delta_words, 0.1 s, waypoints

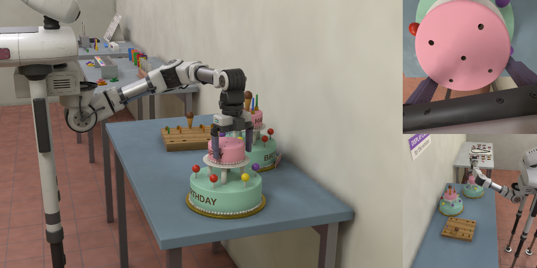R 97 528 1473, 2 100 -2, 86 -1 51, 110. Base. Camera 709, 0 30 95, 100 0 0

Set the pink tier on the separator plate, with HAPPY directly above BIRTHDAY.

R right 3 up 31 near 6 tipaway 0 B500500500
